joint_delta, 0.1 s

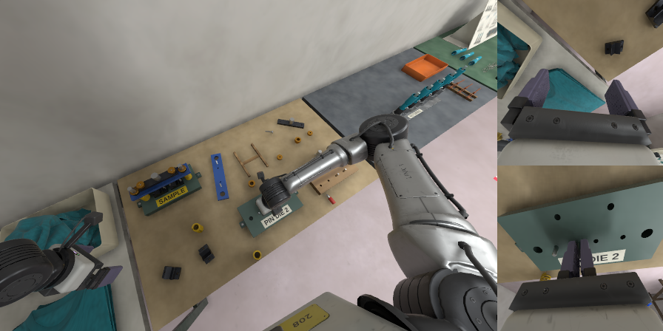R joints 74 43 -113 129 59 -73 87, 329 -161 51, 0 0 -100, 11 -99 0, 6. L joints 112 75 -123 135 85 -78 9, 349 333 212, 0 0 -100, -76 -65 0, 94. Torso joints 371. Base. Head -24 62. Camera 218 -26 700, 42 -19 -89, -41 -91 0

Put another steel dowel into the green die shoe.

R488499494491494505496494 L500501500502500499501500 B500500500
